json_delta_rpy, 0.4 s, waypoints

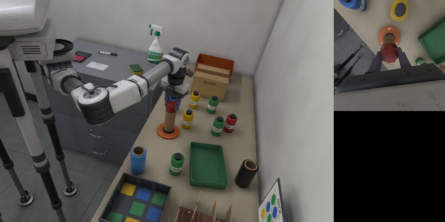R 678 -155 155, 0 0 -100, 63 -77 0, 41. Base. Camera 366 -893 742, 29 74 -61, 95 -29 11

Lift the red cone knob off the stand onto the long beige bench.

{"arm": {"position": {"x": 2.1, "y": 1.2, "z": 3.6}, "rotation": {"roll": -0.2, "pitch": 0.5, "yaw": 52.6}, "grip": 0.29}, "base": {"forward": -0.1, "left": 0.1, "turn_left": 0.0}}
